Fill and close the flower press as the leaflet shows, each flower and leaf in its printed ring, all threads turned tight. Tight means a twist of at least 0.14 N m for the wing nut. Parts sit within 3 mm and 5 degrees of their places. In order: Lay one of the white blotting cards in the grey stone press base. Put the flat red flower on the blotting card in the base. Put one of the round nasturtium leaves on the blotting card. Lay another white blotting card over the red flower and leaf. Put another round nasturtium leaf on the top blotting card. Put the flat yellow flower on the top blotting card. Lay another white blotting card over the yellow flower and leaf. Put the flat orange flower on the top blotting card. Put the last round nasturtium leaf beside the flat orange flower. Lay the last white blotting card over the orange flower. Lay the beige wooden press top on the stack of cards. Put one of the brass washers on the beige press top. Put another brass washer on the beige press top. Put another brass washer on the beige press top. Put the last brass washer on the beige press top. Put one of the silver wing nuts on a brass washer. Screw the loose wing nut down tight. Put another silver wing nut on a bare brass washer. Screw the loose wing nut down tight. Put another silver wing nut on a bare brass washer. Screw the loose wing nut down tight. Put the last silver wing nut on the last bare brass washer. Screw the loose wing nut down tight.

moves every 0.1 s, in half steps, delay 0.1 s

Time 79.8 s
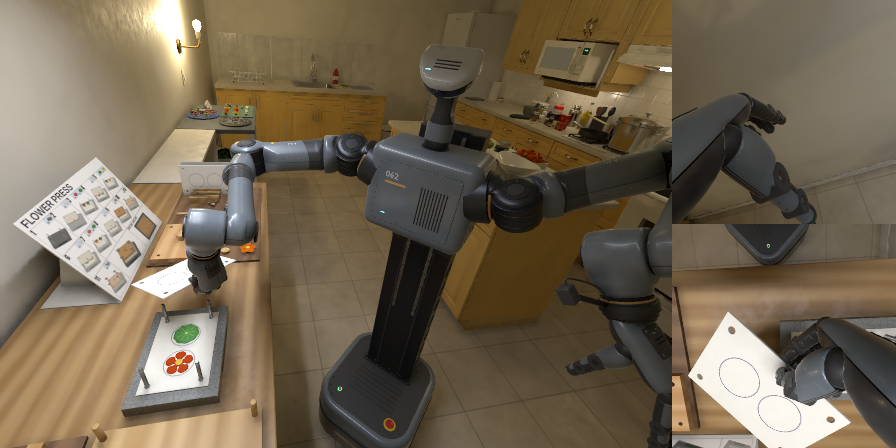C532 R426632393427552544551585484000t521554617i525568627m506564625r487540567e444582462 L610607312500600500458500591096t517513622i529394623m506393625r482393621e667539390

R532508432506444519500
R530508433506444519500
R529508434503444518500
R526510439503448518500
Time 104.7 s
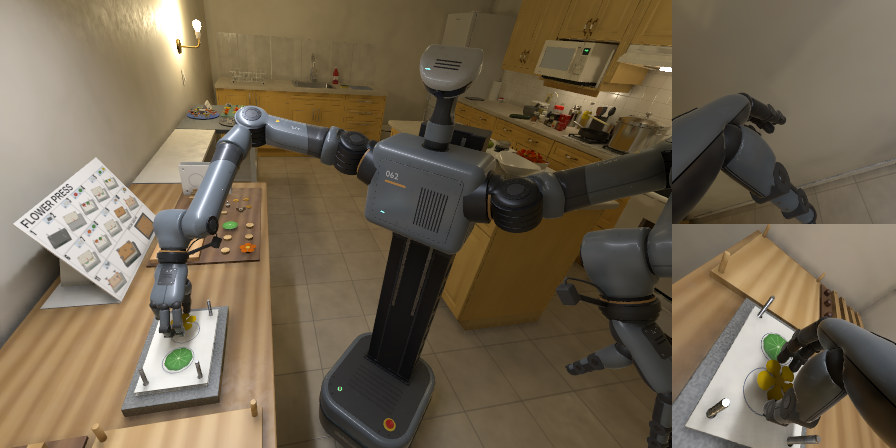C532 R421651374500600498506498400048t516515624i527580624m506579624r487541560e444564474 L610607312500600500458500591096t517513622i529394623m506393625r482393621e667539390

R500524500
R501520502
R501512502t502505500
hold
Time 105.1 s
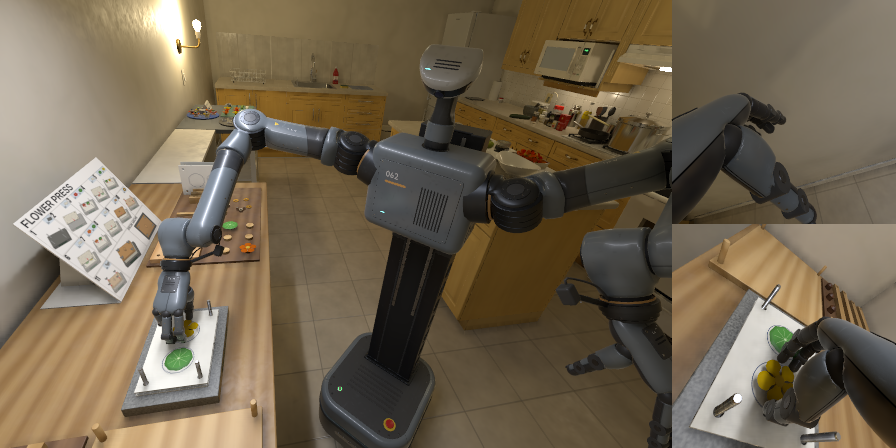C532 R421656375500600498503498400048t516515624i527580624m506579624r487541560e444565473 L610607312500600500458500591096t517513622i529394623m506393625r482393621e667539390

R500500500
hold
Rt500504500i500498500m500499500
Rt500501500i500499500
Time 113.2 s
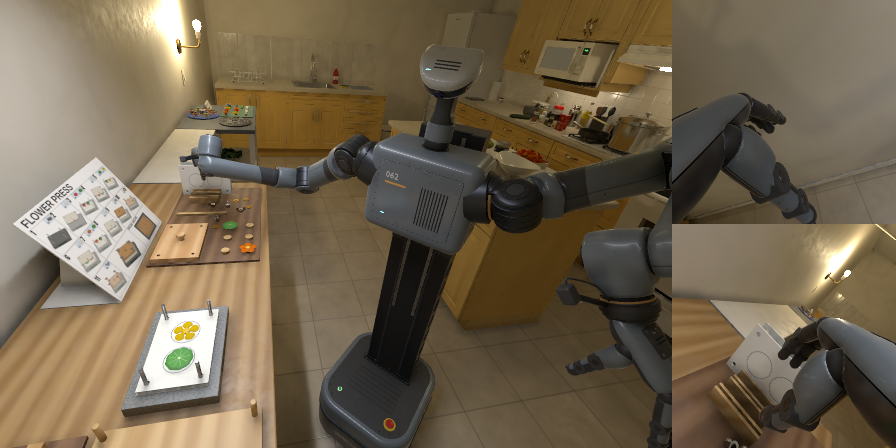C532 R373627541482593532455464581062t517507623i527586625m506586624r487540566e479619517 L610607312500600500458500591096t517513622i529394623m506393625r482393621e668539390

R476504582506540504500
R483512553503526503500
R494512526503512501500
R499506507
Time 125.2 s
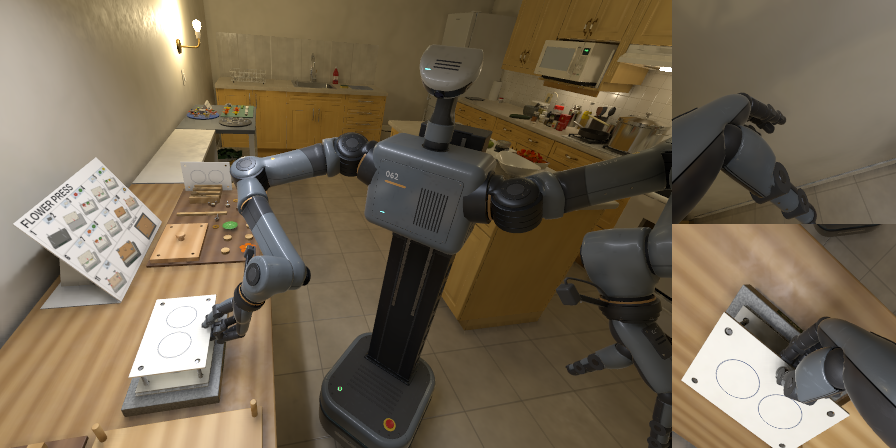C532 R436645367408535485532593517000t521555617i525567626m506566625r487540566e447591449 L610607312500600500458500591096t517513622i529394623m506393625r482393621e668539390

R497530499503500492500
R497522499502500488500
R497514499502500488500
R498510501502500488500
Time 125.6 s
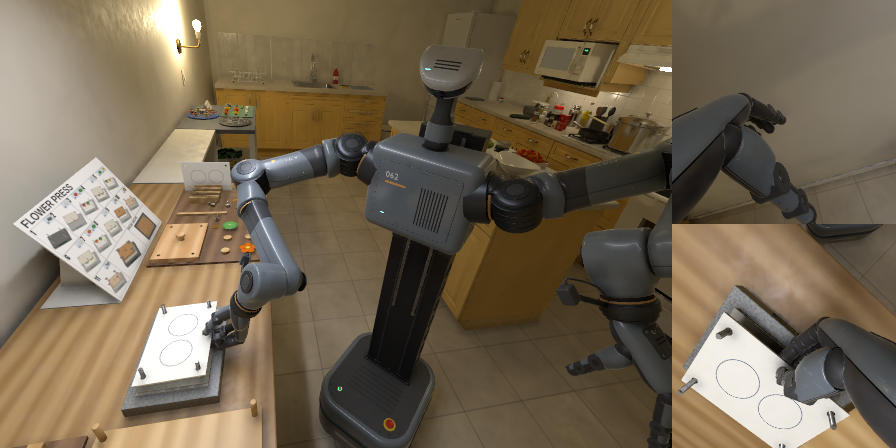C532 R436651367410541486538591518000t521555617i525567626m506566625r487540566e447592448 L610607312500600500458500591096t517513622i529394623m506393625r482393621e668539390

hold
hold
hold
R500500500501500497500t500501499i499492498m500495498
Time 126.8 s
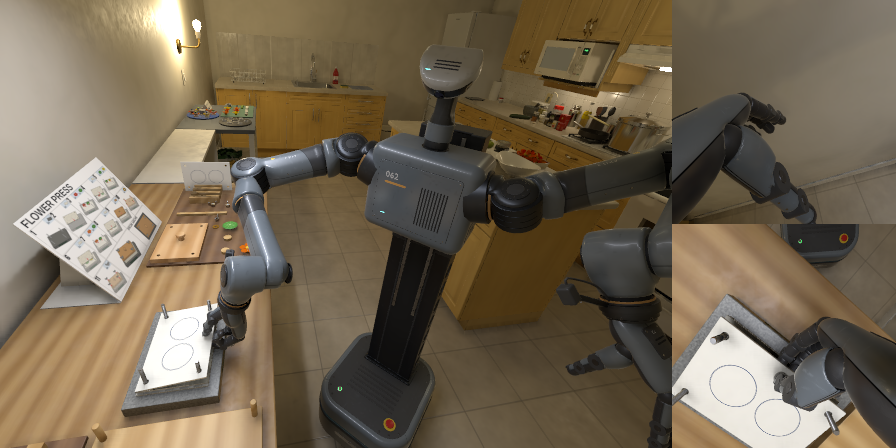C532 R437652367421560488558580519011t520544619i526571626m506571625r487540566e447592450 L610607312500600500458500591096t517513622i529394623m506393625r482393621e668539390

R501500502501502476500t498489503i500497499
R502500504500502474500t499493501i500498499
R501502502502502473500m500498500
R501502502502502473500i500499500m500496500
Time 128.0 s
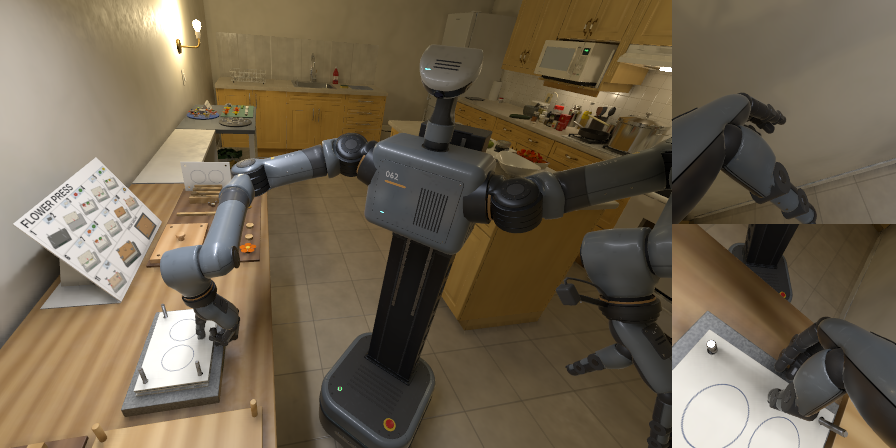C532 R439655368460591491589541518021t517528623i525566625m506566625r487540566e447592451 L610607312500600500458500591096t517513622i529394623m506393625r482393621e668539390

R500500500500500500500
R499496503t500496500i500503500m500503500
R497476512499504498500t500490500i501509500m500509500
R491458530500510496500t500486500i501514500m500514500e488474529
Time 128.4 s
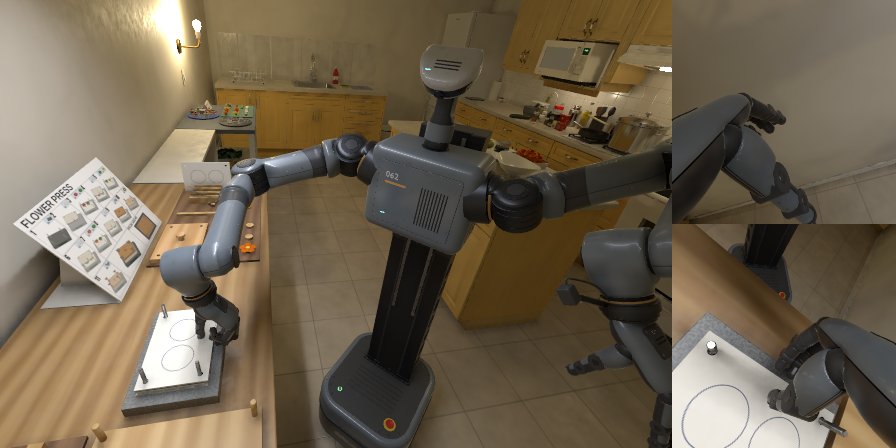C532 R439654369460591491590541518025t517526623i525568625m506568625r487540566e447592451 L610607312500600500458500591096t517513622i529394623m506393625r482393621e668539390

R477466568501520491500t500484500i501515500m500516500e484470565
R465484602500530485500e486474597
R462498620501536482500e493470613
R466500625501538482500i500502500
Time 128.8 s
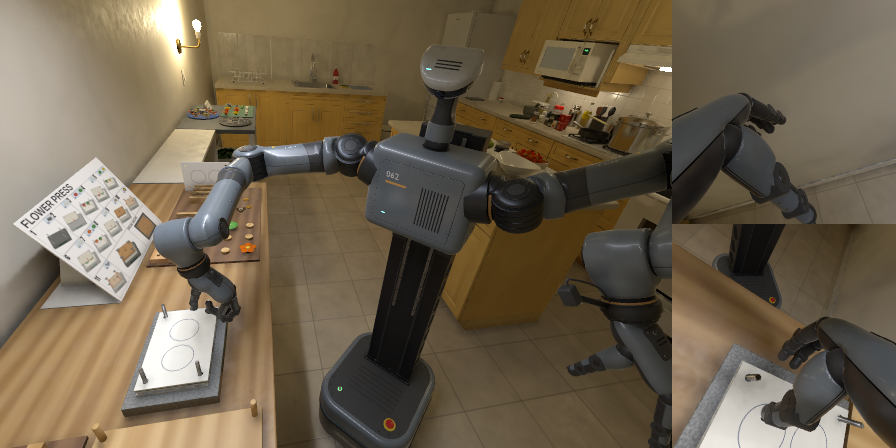C532 R434648385467594497594533502059t517509623i527584625m506585625r487540566e444587464 L610607312500600500458500591096t517513622i529394623m506393625r482393621e668539390

R475500626499536483500
R483498624497536484500
R490498626497534484500
R495498628497532484500
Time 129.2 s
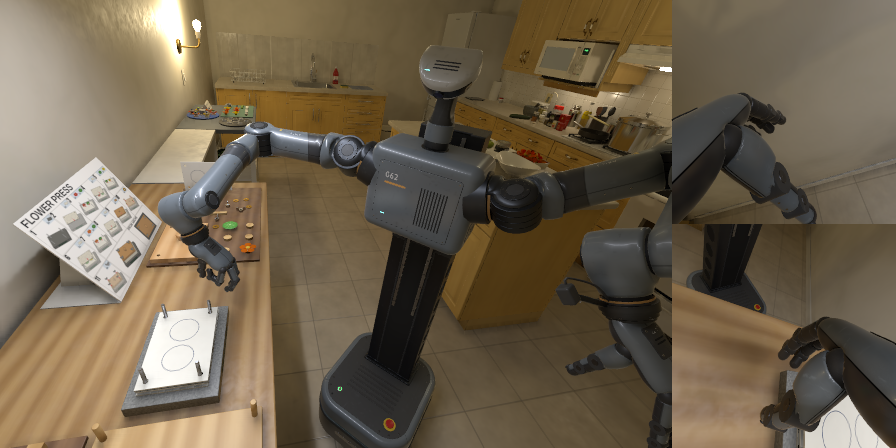C532 R429648412478598504595522476061t517508623i527585625m506586625r487540566e446577489 L610607312500600500458500591096t517513622i529394623m506393625r482393621e668540390

R500500630496532484500
R504500628496532484500
R510498628494530485500
R514500626495528487500
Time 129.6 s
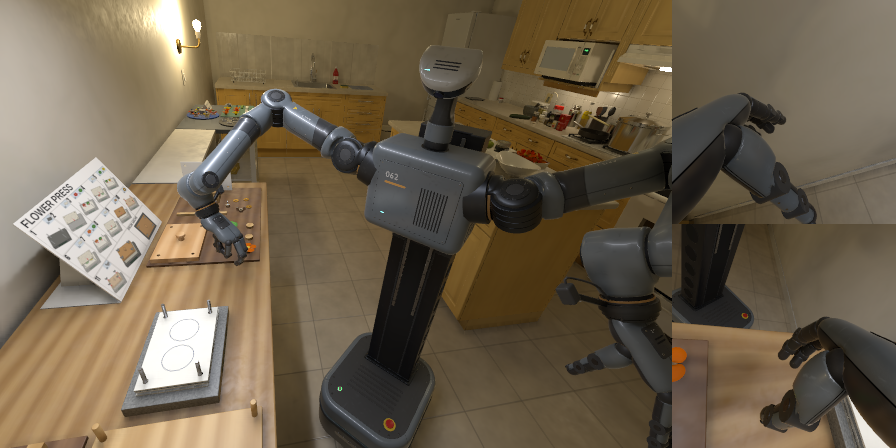C532 R431648439490599504588510454061t517508623i527585625m506586625r487540566e457556504 L610607312500600500458500591096t517513622i529394623m506393625r482393621e668540390

R516502626495528487500
R517504619493528488500
R512520584494520492500
R507534547498510496500
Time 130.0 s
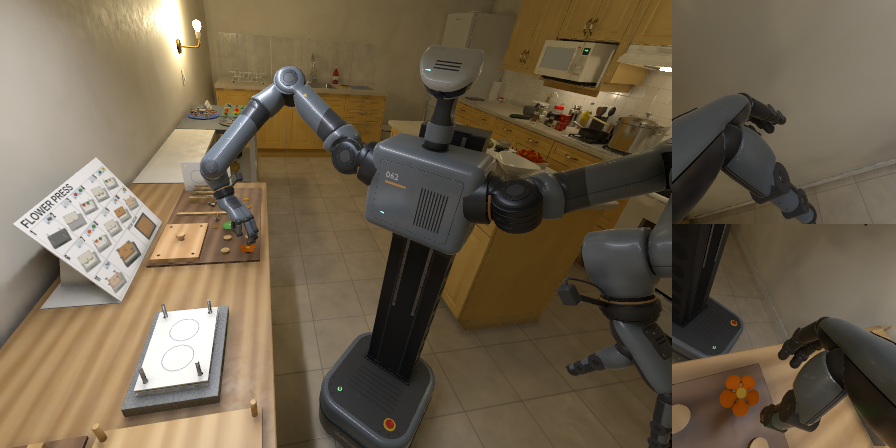C532 R434649465498600499577501436061t517508623i527585625m506586625r487540566e467540506 L610607312500600500458500591096t517513622i529394623m506393625r482393621e668540390

R503528518
hold
R500500500502500499500
hold
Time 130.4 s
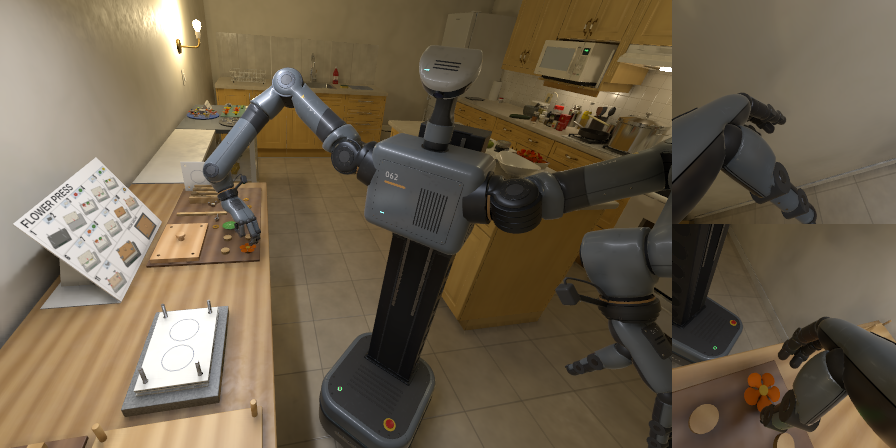C532 R435653468500600499576500434061t517508623i527585625m506586625r487540566e467541506 L609607312500600500458500591096t517513622i529394623m506393625r482393621e668540390

hold
hold
R499518498
R500532496499500498500
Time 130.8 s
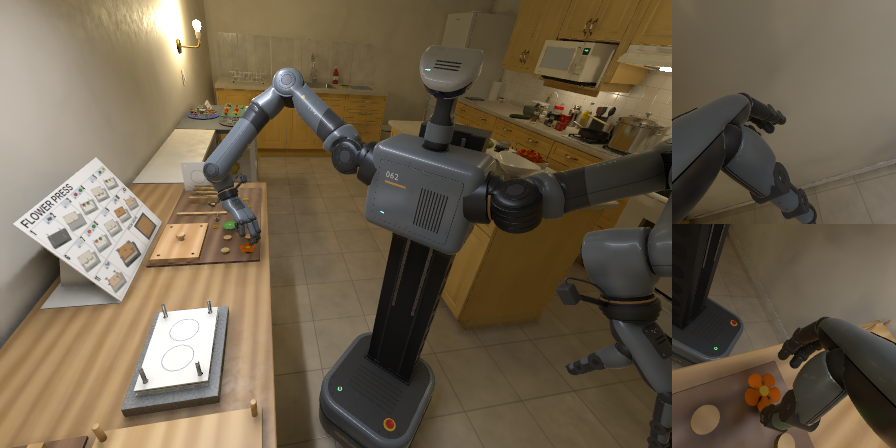C532 R435654468500600499575500434061t517508623i527585625m506586625r487540566e467541506 L610607312500600500458500591096t517513622i529394623m506393625r482393621e668540390

R501536497
R500534500
R500530500
R500524500
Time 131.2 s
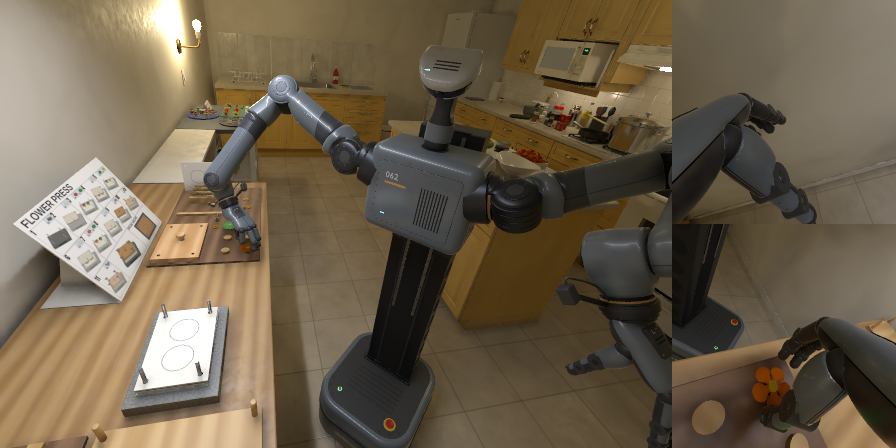C532 R435661468501600499575499434061t517508623i527585625m506586625r487540566e463546506 L610607312500600500458500591096t517513622i529394623m506393625r482393621e668540390

R500514500
hold
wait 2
Rt500507500i499495500m500494500
Rt500512500i499489500m500489500
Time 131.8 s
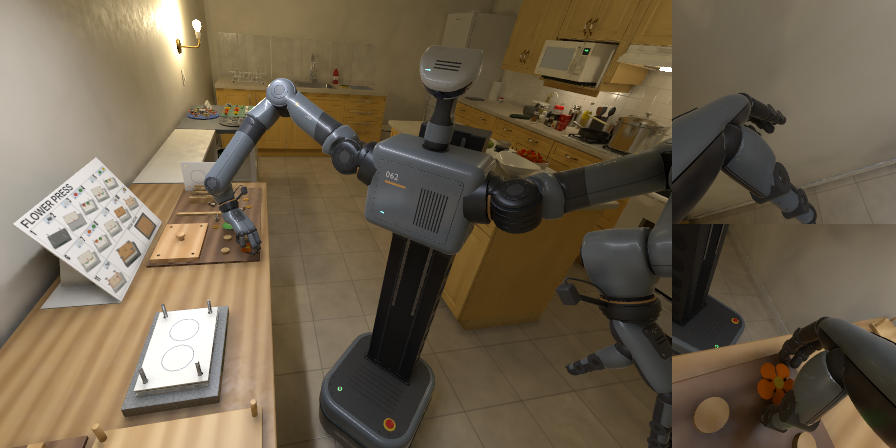C532 R435664468501600499575499434060t517508623i527585625m506585625r487540566e462548506 L610607312500600500458500591096t517513622i529394623m506393625r482393621e668540390

Rt500504500i500499500m500499500
Rt500505500i500499500m500499500r500500497
Rm500500499
Rt500505500i500496500m500497499r500500497
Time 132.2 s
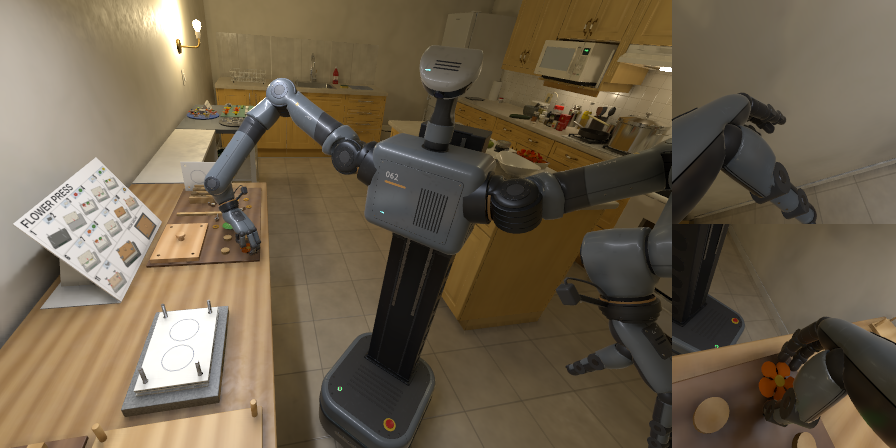C532 R435664468501600499575499434049t517515623i527581625m506581625r487540565e462548506 L610607312500600500458500591096t517513622i529394623m506393625r482393621e668540390

Rr500500497
hold
Rt501505500r500501498
Rr500501498
hold
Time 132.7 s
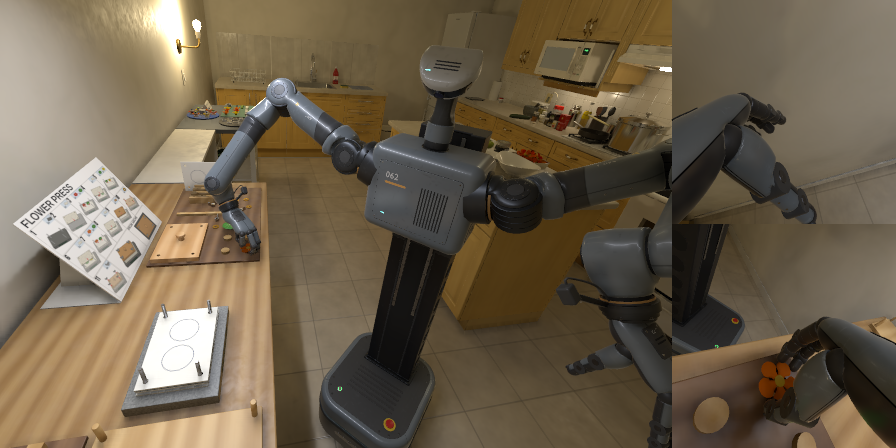C532 R435664468501600499575499434048t517515624i527580625m506580624r487541561e462548506 L610607312500600500458500591096t517513622i529394623m506393625r482393621e668540390

hold
R499472498
R499442492
R494428470
R487430443
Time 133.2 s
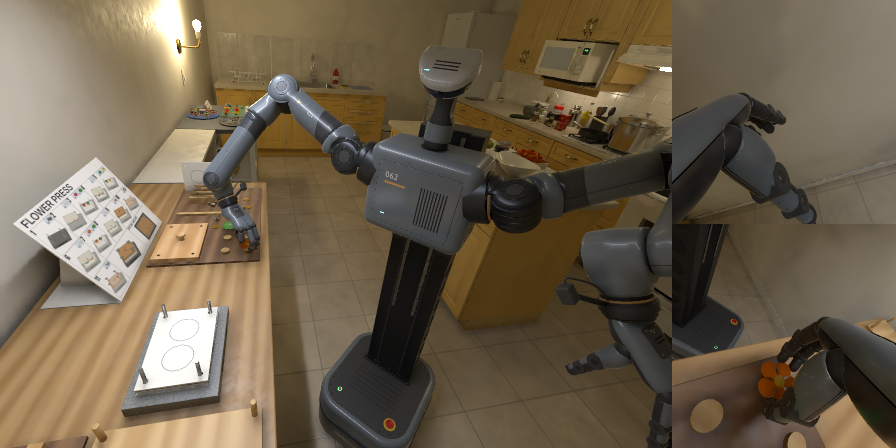C532 R435658467501600499575499434048t517515624i527580625m506580624r487541560e464544506 L609607312500600500458500591096t517513622i529394623m506393625r482393621e668540390

R477448414
R471470391
R469484379
R468486377
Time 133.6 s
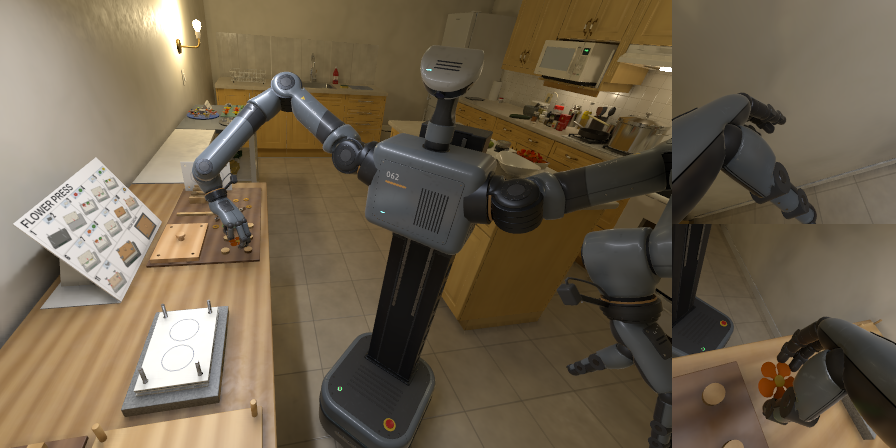C532 R431646450501600499576499434048t517515624i527580625m506580624r487541560e463546506 L610607312500600500458500591096t517513622i529394623m506393625r482393621e668540390

R474486376498500501500
R478484375
R481484373e454580448
R484486374
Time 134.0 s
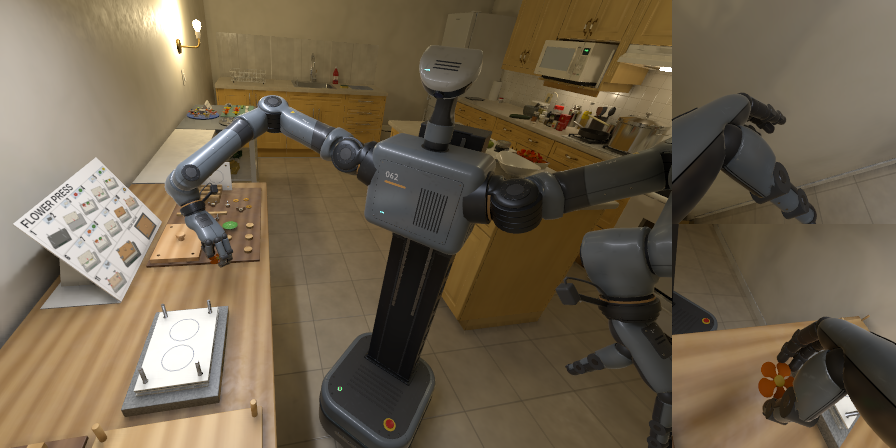C532 R425643424501600499576499435048t517515624i527580625m506580624r487541560e453563501 L610607312500600500458500591096t517513622i529394623m506393625r482393621e668540390

R488486373
R492486373
R499482373
R504482375e485534391
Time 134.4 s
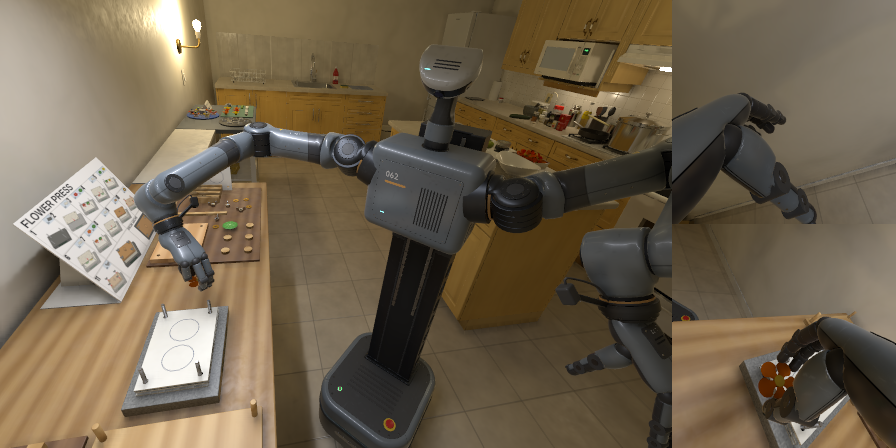C532 R422640397501600499576499435048t517515624i527580625m506580624r487541560e445578484 L609607312500600500458500591096t517513622i529394623m506393625r482393621e668539390

R508484375e493520390
R513486375499498503500
R515504385
R514522403
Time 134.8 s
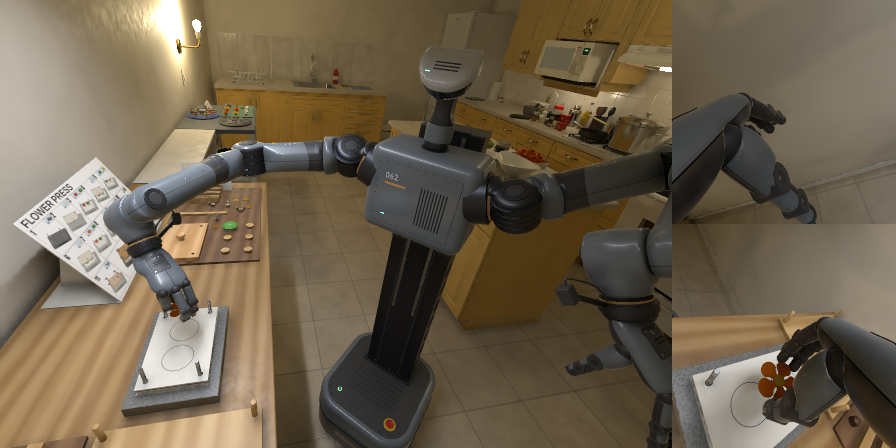C532 R423636370501600499576499435048t517515624i527580625m506580624r487541560e444584460 L610607312500600500458500591096t517513622i529394623m506393625r482393621e668540390

R507544440
R503550475
R498536496
hold
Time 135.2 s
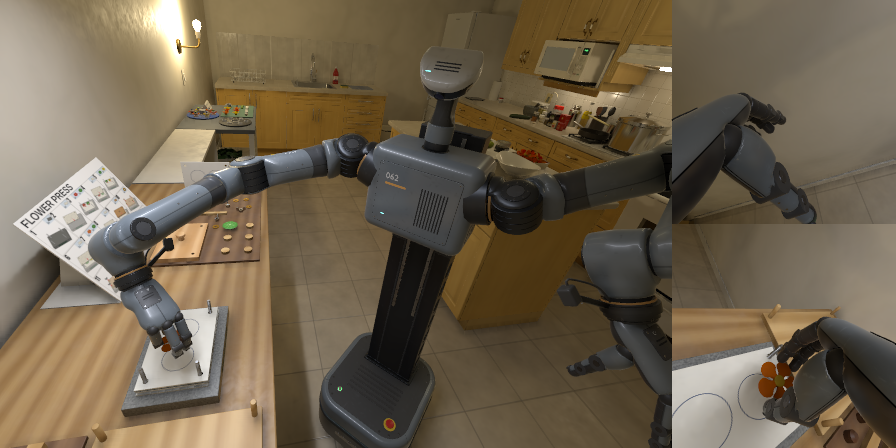C532 R425643356501600499576499435048t517515624i527580625m506580624r487541560e447588445 L610607312500600500458500591096t517513622i529394623m506393625r482393621e668540390

hold
hold
hold
hold
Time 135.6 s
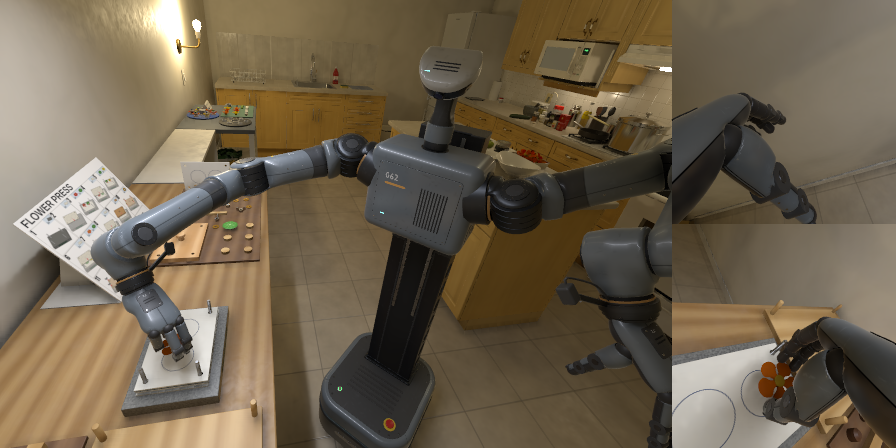C532 R425645356500600499576499435048t517515624i527580625m506580624r487541560e447589445 L610607312500600500458500591096t517513622i529394623m506393625r482393621e668540390

R498516501500502500500
R498530501
R500536500
R497530499500502500500
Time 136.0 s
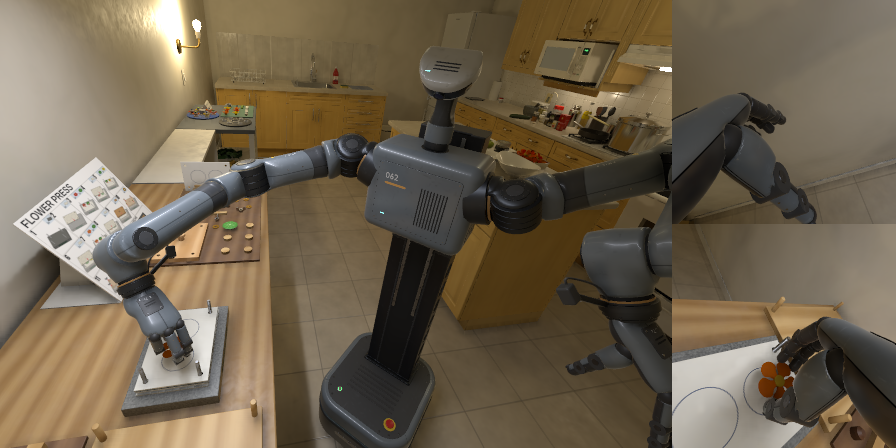C532 R425648356500600499576499434048t517515624i527580625m506580624r487541560e448590445 L610607312500600500458500591096t517513622i529394623m506393625r482393621e668540390

R500526500
R500522500
Rt499505499m500498500e502496495
hold
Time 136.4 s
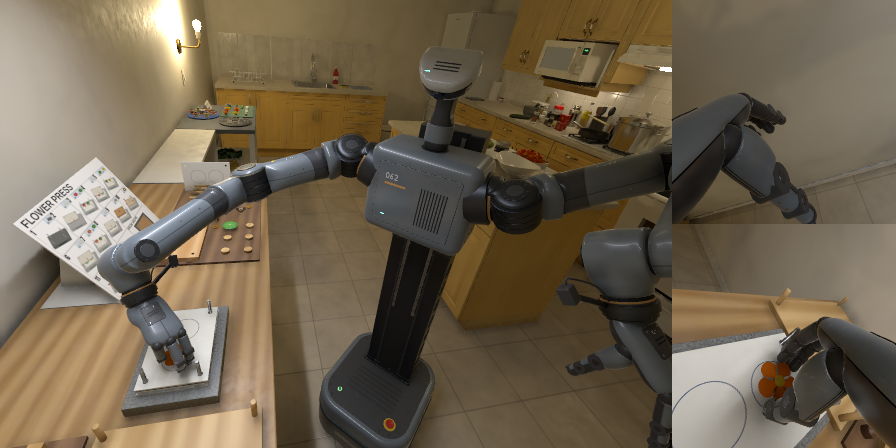C532 R424654356501600499575499434048t517515624i527580625m506580624r487541560e449593444 L610607312500600500458500591096t517513622i529394623m506393625r482393621e668540390

R501502502
hold
R500500500
Rt501504500m500499500
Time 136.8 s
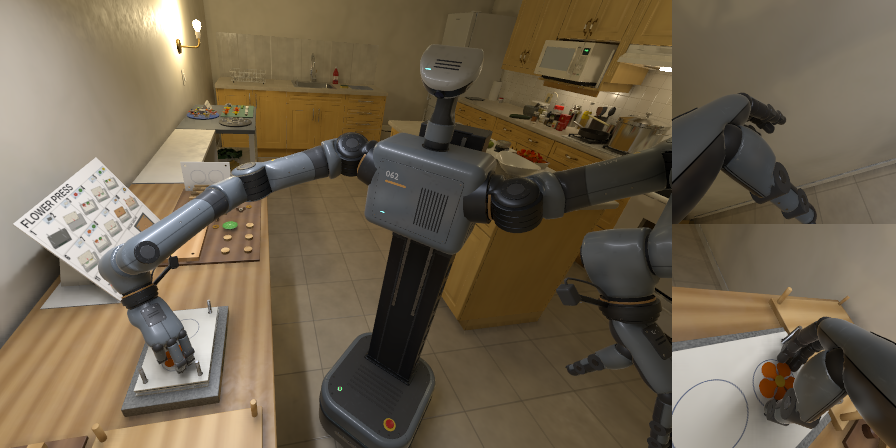C532 R424654356500600499575499434048t516516623i527580625m506580624r487541560e449592444 L610607312500600500458500591096t517513622i529394623m506393625r482393621e668539390

Rt500501500i500499500
Rt500499500i500501500m500501500
Rt500499500i500502500
Rt500498500i500502500m500502500
Rt500497500i500503500m500503500
Rt500496500m500503500
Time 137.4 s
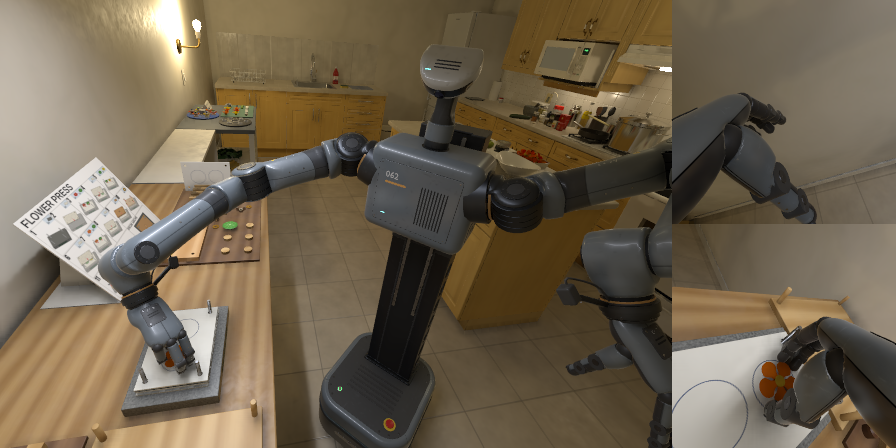C532 R424654356500600499575499434051t516514623i527582625m506581625r487541560e449592444 L610607312500600500458500591096t517513622i529394623m506393625r482393621e668539390

Ri500501500m500501500
hold
Rt500498500
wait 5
Rt501500500
Rt500501500
hold
hold
R500480500t501497500i500502500m500502500r500499503
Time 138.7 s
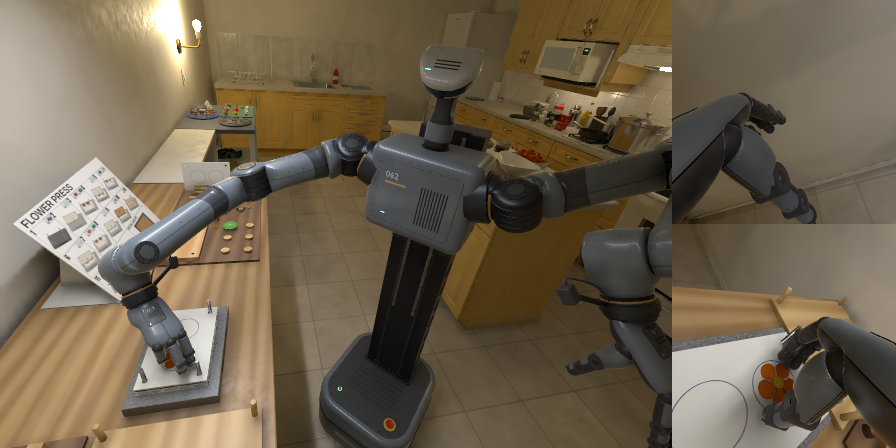C532 R424654356500600499575499434057t516510623i527584625m506583625r487541560e449592444 L610607312500600500458500591096t517513622i529394623m506393625r482393621e668539390

R500460500r500499505
R500452500r500499505
R501460502t500499500r500500504
R500474500
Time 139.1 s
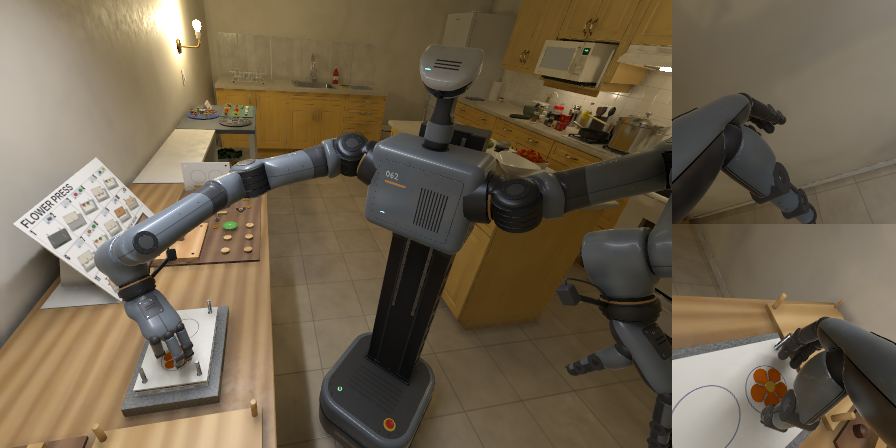C532 R424648356500600499575499434061t517508623i527586625m506585625r487540564e448590445 L610607312500600500458500591096t517513622i529394623m506393625r482393621e668539390

hold
hold
hold
hold
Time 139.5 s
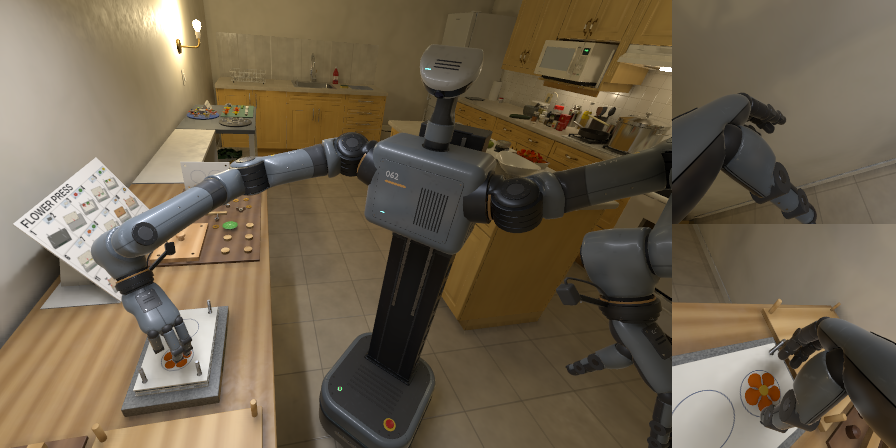C532 R424645356500600499575499434061t517508623i527586625m506585625r487540566e447588445 L610607312500600500458500591096t517513622i529394623m506393625r482393621e668539390

hold
Re503516497
Re507534497
Re511542495
